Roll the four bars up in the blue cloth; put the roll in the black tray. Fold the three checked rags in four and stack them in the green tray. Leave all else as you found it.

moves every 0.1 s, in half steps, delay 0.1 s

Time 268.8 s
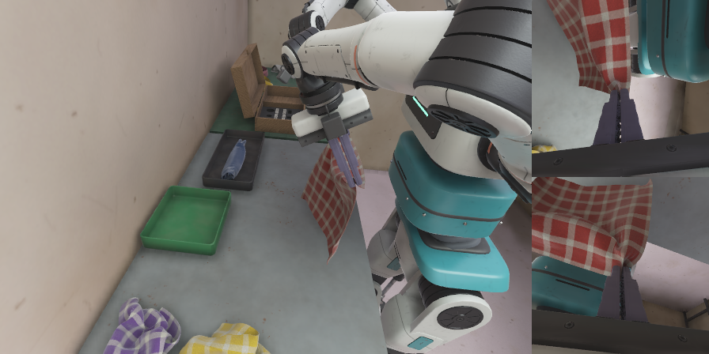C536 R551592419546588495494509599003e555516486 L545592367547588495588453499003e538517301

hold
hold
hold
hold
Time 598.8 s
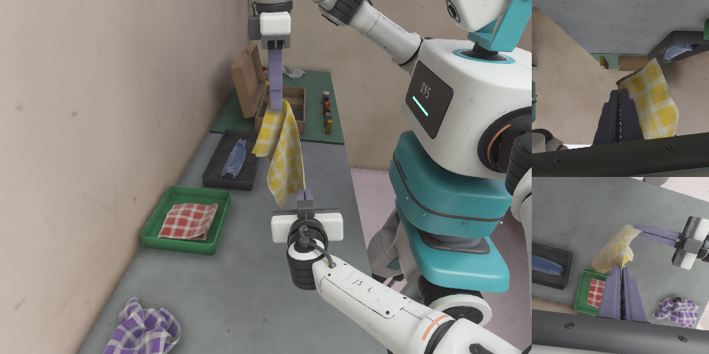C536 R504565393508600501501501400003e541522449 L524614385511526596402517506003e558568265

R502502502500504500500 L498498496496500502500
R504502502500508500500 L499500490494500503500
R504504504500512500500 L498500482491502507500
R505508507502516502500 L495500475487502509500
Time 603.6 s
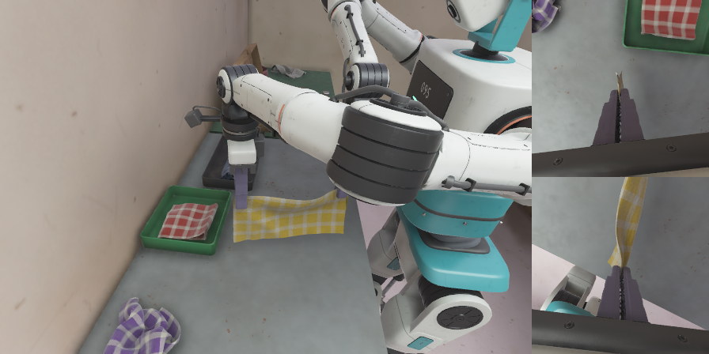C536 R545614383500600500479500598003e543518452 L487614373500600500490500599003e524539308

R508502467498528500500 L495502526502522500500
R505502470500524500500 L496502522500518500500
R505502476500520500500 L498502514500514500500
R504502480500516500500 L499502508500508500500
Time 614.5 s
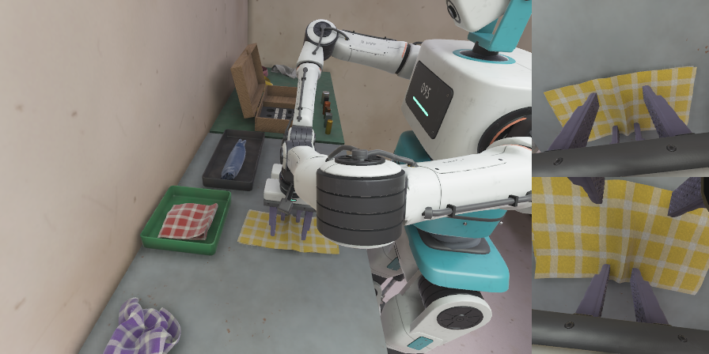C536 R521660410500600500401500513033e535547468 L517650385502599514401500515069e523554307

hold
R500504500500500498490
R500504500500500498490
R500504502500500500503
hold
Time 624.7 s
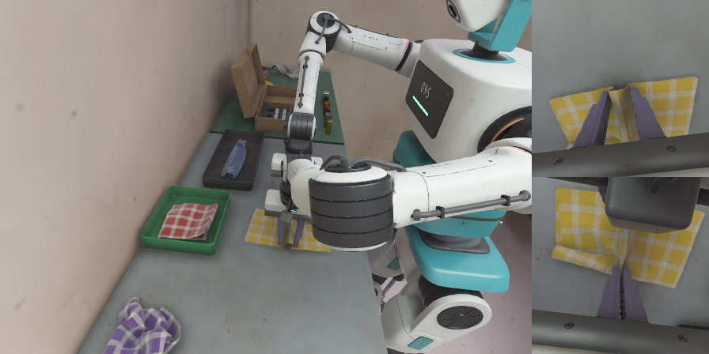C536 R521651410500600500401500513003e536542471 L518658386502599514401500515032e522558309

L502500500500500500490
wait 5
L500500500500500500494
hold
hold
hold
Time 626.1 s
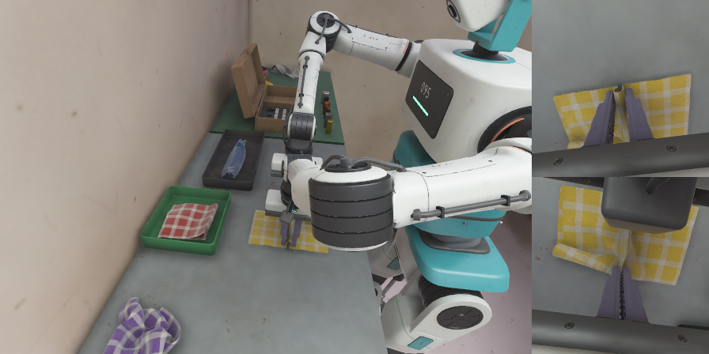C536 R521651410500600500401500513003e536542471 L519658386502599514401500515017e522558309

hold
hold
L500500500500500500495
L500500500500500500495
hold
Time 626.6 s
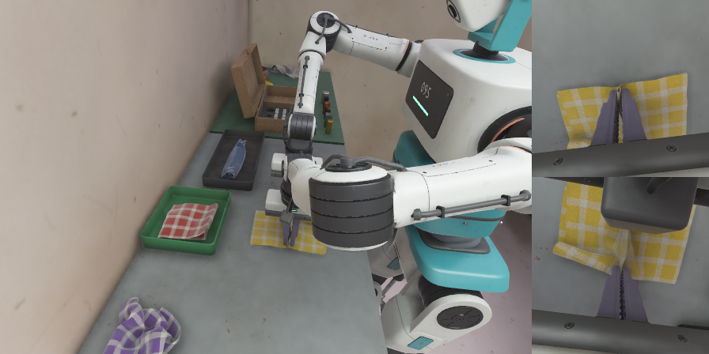C536 R521651410500600500401500513003e536542471 L519658386502599514401500515006e522558309

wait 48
L500500500
hold
hold
hold
L498492500
R500498500 L498482498
R500494500 L500474498500500500490
R500492500 L500468498
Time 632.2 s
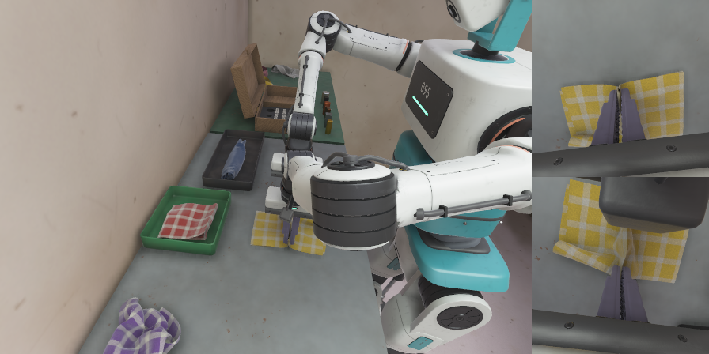C536 R521651410500600500401500513003e537542471 L518655385502599514401500515005e522556309

R500482500 L500462500498500502500
R500472500 L500458500494500501500
R500468500e508474505 L500464500492500499500
R500474500 L500472500494500499500
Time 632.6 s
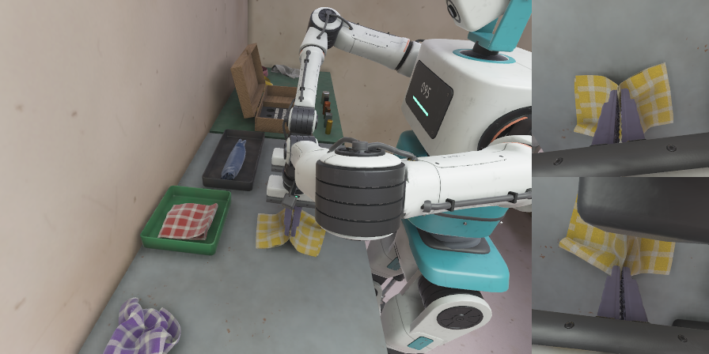C536 R521646410500600500401500513003e537540472 L518647385501599511401500514005e523552308

R500484500 L500484500
hold
hold
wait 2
R494482501 L494482501500500502500
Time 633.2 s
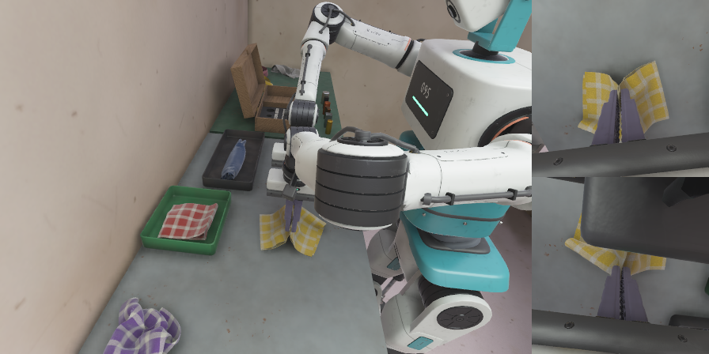C536 R521643410500600500401500513003e538537472 L518644385501600509401500515005e522550309

R488458503500500502500 L486458502500500504500
R475432503501500506500 L475434503500500504500
R468418502501500506500 L468418502499500506500e509456495
R461420504501500506500 L461418504501500508500e510454499
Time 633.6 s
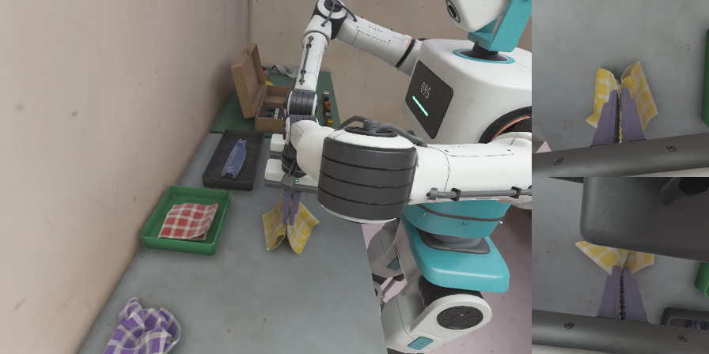C536 R518635410498600500401498513003e540533474 L516636386499600509401498515005e523545308

R457430505501500508500 L455428505501498508500
R449446504501500510500e510476497 L449446504501498510500
R439458503501500512500e505480491 L439460503501500512500
R429468502502500514500 L429468504502500514500
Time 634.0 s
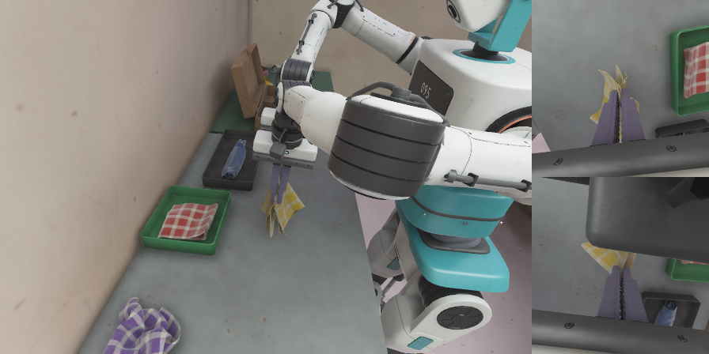C536 R509619411492600501401492513003e543526475 L506621386493599510401492514005e525537308

R419472503502500516500 L419470505502500516500
R413476502502500518500 L413474504502500518500
R411480504502500518500e494500479 L411480504502498520500
R411486504502500520500e494500477 L411486504502498520500
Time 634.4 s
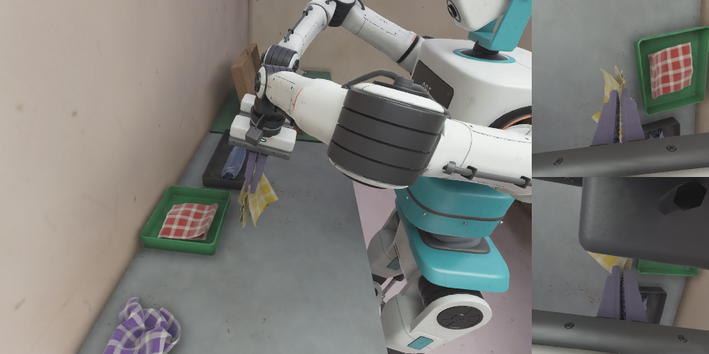C536 R492613412481598502403481513003e542525472 L489614387482598511403481514005e525536310

R413490506502500520500 L413492504502500518500
R411500508502500518500 L411500508502500518500
R408510510502500518500 L406508510504498521500
R404516509502500520500e483528472 L404516511504500521500
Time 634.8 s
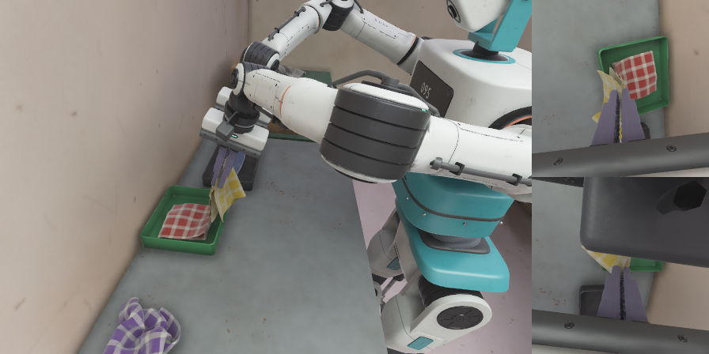C536 R473611413468595504406468513003e540528467 L470612388469594512406468513005e523537314

R402520511502500522500e483530470 L402520511504500521500
R406524510502500520500 L408524510502498520500
R417524509502500518500 L419524509502498518500
R437518507500500514500 L437518507502500514500
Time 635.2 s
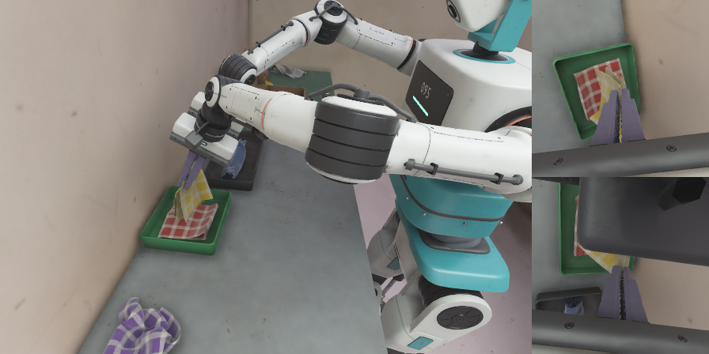C536 R452615416455589505411455512003e536536461 L449616391456589513411455511005e521543321

R459512504501500510500 L459512506501500510500
R482506502 L481506504
R496502500
hold
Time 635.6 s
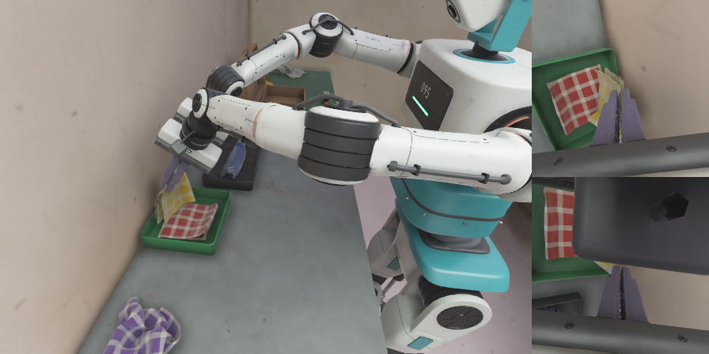C536 R442618417449586506415449512003e534541457 L440619392450586513415449511005e520547325

R500500500
hold
hold
hold
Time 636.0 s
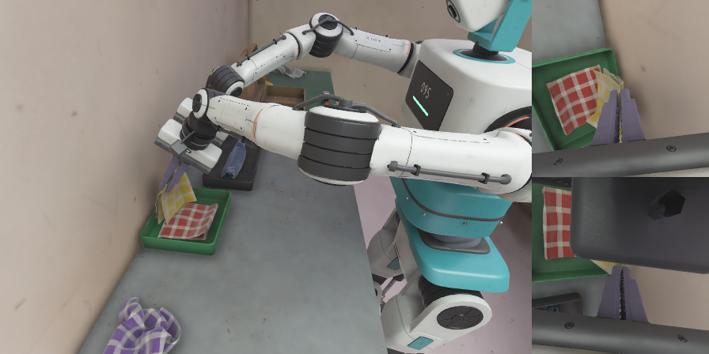C536 R442618417449586506415449512003e534541457 L440619392450585514415448511005e520547325

hold
hold
hold
hold
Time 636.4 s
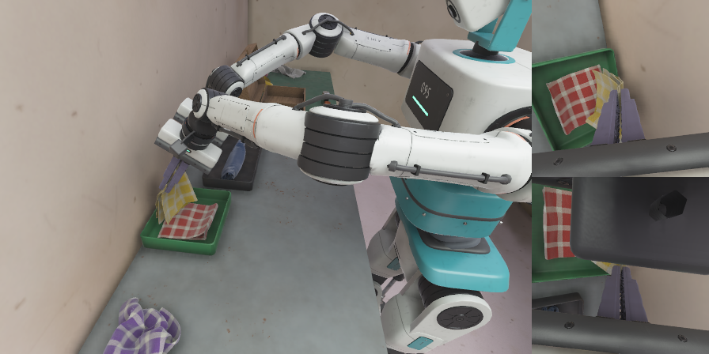C536 R442618417449586506415449512003e534541457 L440619392450585514415448511005e520547325

hold
hold
hold
hold
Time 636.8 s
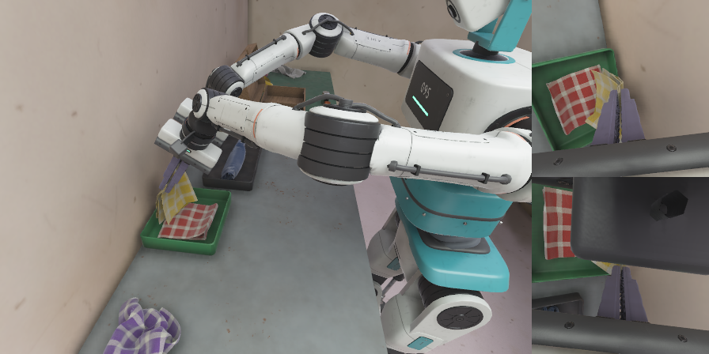C536 R442618417449586506415449512003e534541457 L440619392450585514415448511005e520547325

R498500500500500502500 L498502500
R486504502502496504500 L490504503504496504500e500500504
R473508507505494509500 L479508506507494509500e499500506
R463516508509492513500 L471514507509492513500e497510508
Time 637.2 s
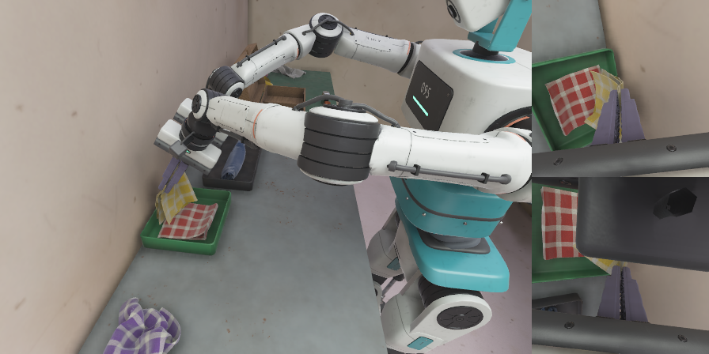C536 R441618417448585506416448511003e534542457 L439620392449585514415448509005e520548326

R457520507510490515500 L469518507509488513500
R459522504508488515500 L473522505509488513500
R467522504509490513500 L477524504509490511500
R475520503507492511500 L484520502507492509500
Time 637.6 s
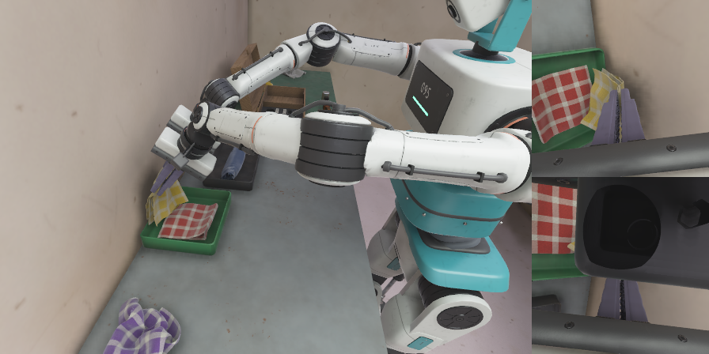C536 R433622418439579507421439501003e533547454 L433623393440579515420440499005e519550328

R482516500505494507500 L488516501505494507500
R490510501 L494508501504498504500
R498502502502500502500
hold
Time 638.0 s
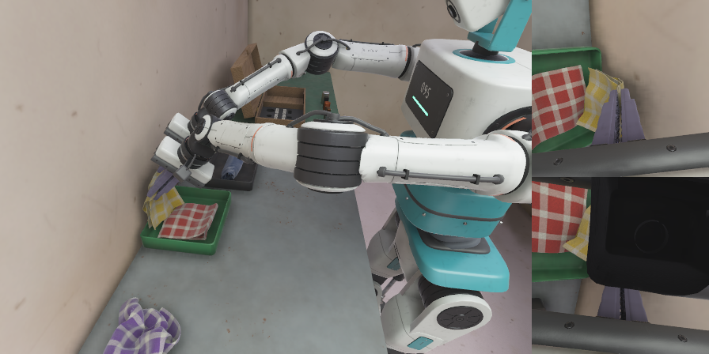C536 R429626418435576507424435495003e533551452 L430627394436575515423436494005e519553328

hold
R498500502
hold
hold
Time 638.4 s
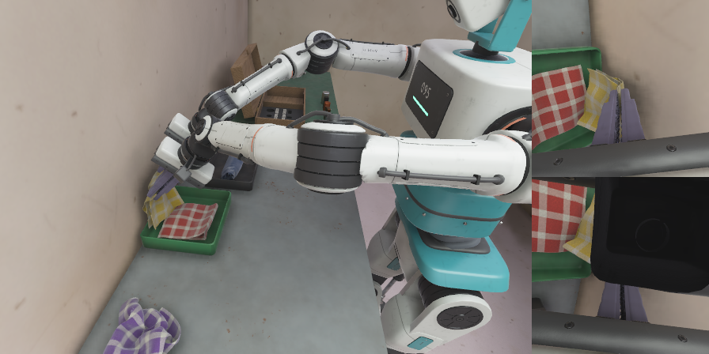C536 R429626419435575507424435495003e533551452 L430627394436575515423436494005e519554328

hold
R500508500 L500506500
R500514502 L500514500
R502520502 L500522500
R504524502 L502524500
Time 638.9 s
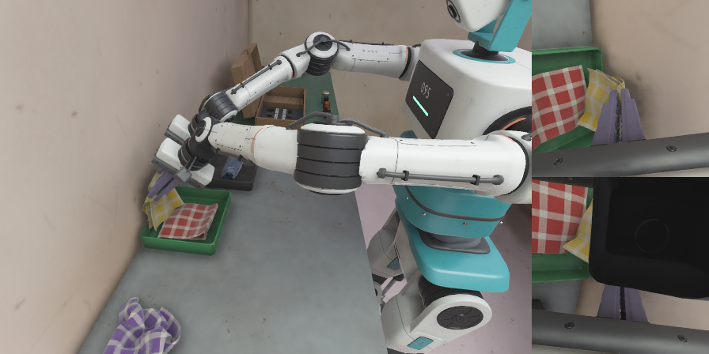C536 R429627419435575507424435495003e533552452 L430628394436575515423436494005e519554329

R510526499498502498500 L510522499498500498500
R520522498497502494500 L519520496498502496500
R530520497497502492500 L527520495497504492500
R537520496497504490500 L533520496495504489500
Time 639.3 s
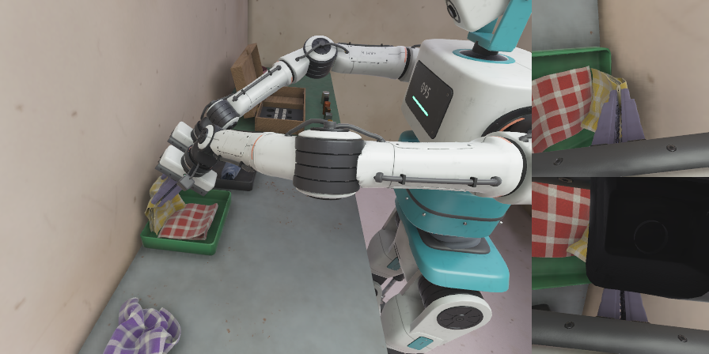C536 R431632419436577507423437497003e533554453 L432633394437576515422437495005e519556328

R539522496495506487500 L535522496495504489500
R539524496495506487500 L535524496495506487500
R541526494495506487500e497502506 L535526494496506485500e500498496
R543528493496506485500e503506512 L537526494494506485500
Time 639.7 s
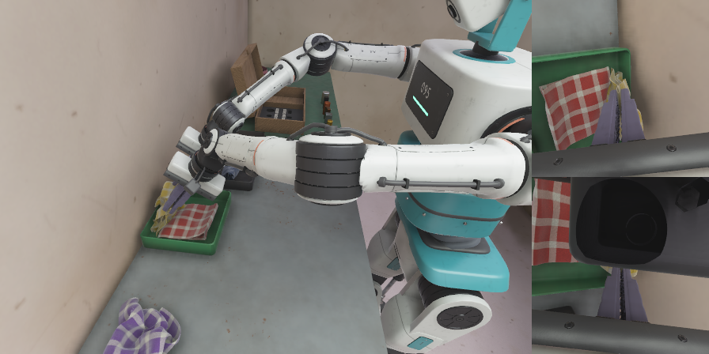C536 R439637418443582506418443502003e533553456 L439638393444582515417444500005e519557326

R545526493494506483500e501504510 L537526494494506485500
R545526495494506483500 L537528494494508485500
R541524496496506483500 L535524496496508485500
R541526494496506483500 L535524496496506483500
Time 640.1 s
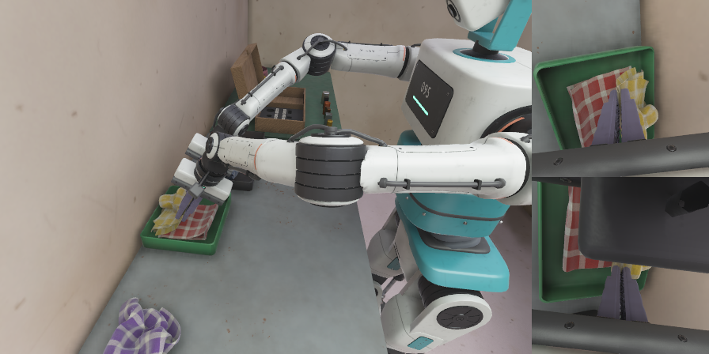C536 R449643417453588505412453508003e533554458 L447644392454588513412453506005e519557326

R539524494494506481500 L532522498494508481500
R539522494494506479500 L532522498494508481500
R539520496494508479500 L532522498496508481500
R537520496496508481500 L531520495496508481500
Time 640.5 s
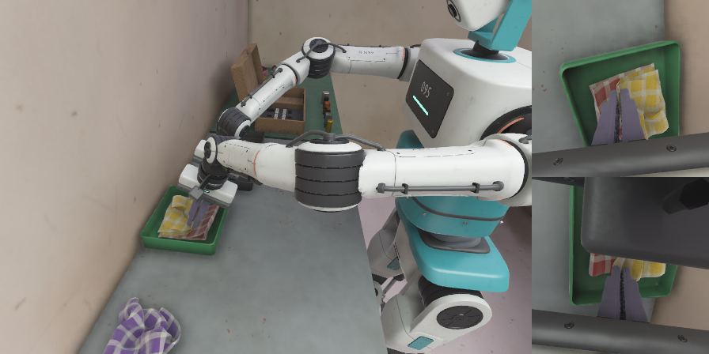C536 R457648415466594504407465513003e533556459 L454649391467593512407465513005e519559326

R528516497498506484500 L523514496496506483500
R519510496497504488500 L516510500497504488500
hold
hold
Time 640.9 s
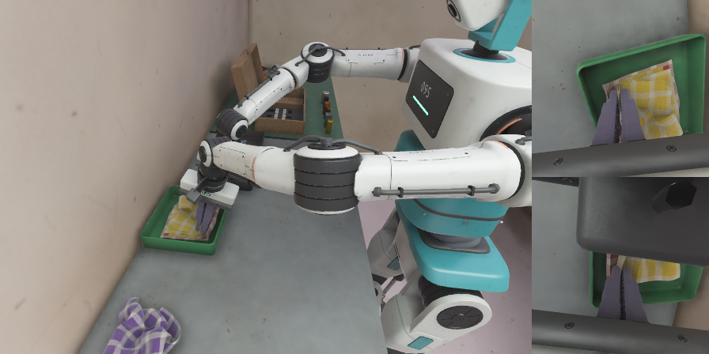C536 R464651415477597503404477519003e533559458 L459652390478597511404477518005e519562328

R500500500 L500500500
hold
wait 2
R500500500500500500510 L502500498500500500510
R502498500500500500516 L502498498500500500514
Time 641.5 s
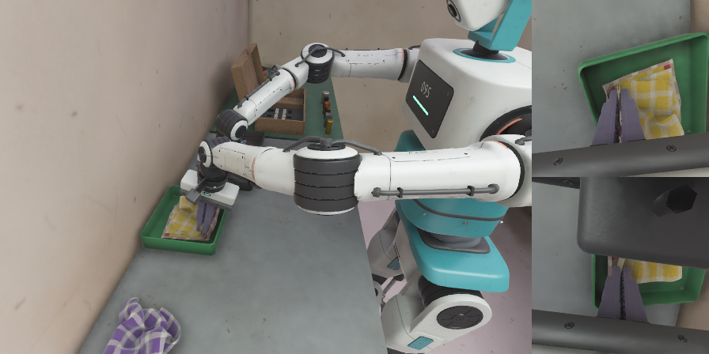C536 R464651415478597502404478519003e533559458 L460652390479597511404477518005e519562328

R502496500 L502496500
R504494500 L502494500
R506486499 L504486498
R508474499 L506474499
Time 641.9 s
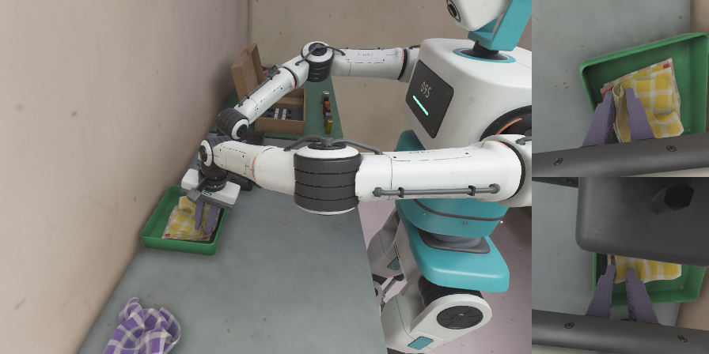C536 R465650415478597502404478519019e533559459 L460652390479597511404477518018e519561327

R510462499e501466508 L510462499
R512454499500500500506 L512454499500500500506
R514446498 L516446498
R518440498500500500505 L518440498500500500505
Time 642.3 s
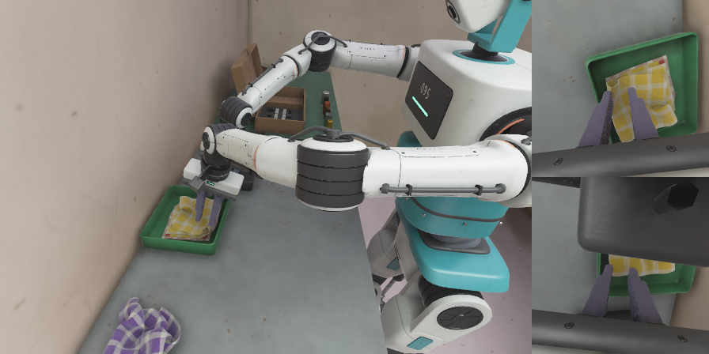C536 R467642414477597502404477519025e533552461 L463643390478597511404477518025e519557324

R518446500 L518446498
R514456500 L514456498e503468490
R508476501500500498500 L508476499
R502492498
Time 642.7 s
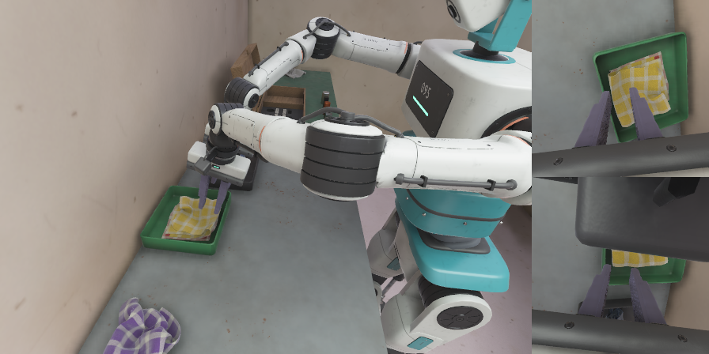C536 R470631414477597503405477519030e535545465 L466632389478597511405476518030e520549320

hold
hold
R486504498498498504493 L488504503502500504493
R466508496495498509485 L469510507505498509485
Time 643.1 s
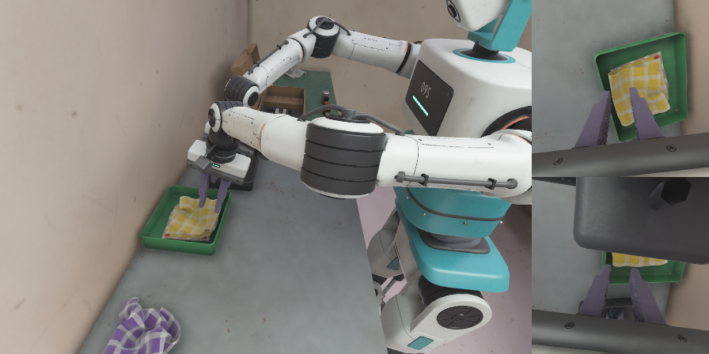C536 R470631414477597502404477519030e535544465 L466632390478597511405476518030e520548320

R444516494492496517500 L449518510509496513500
R428522492489494523479e494526495 L434524513512496517479
R420526493487494525500e495530493 L428530514514496520500
R420528493489494523489 L428534514514496522489
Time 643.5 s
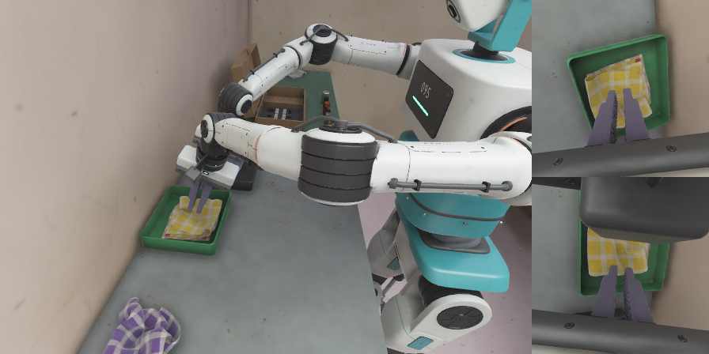C536 R457634412465594495407466517007e534548465 L454636392468593517407465514007e520553322

R434534495492496519500 L438536513510498517500
R450536494492498515500 L455538511507498511500
R470542501 L473542507505498507500
R485550504 L487548505
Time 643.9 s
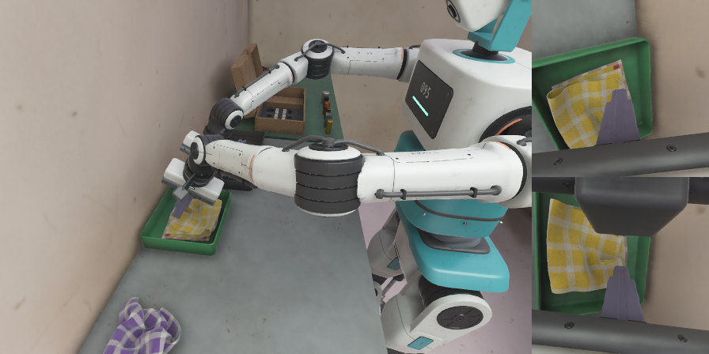C536 R445642411454588488412456518000e533557461 L443644394458588523411455509000e519561326

R493550505 L494546501
R497544508 L496538500
R498528514 L496522496
R498514516 L495508489
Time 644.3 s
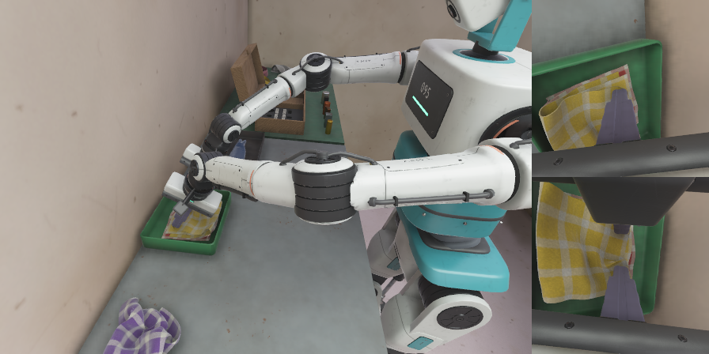C536 R443652413454588488412456517000e533565459 L441653395458588523411455509000e519567329

R498506520 L494502483
R500506520 L494500479
R500504516 L496500481
R501502512 L497500488
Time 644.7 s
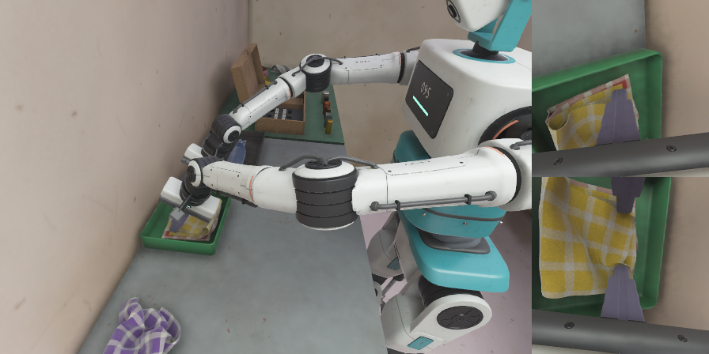C536 R443654417454588488412456517000e534567461 L440654391457587523411455509000e520568327

L499500492
hold
hold
hold
R500502500 L500498502
